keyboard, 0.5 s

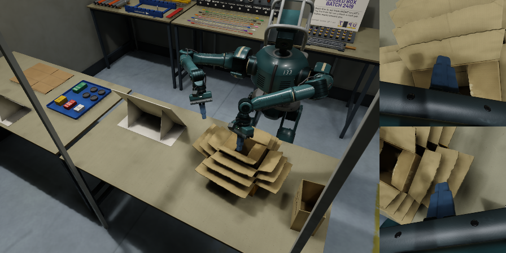R 36 894 1011, 15 86 -49, -99 15 -4, 0. L 194 940 830, -9 93 -35, -51 26 82, 0. Base. Camera 1170, -3 69 72, 100 4 0

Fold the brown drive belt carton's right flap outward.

L> d33 r11 w43 i7 e27 l23
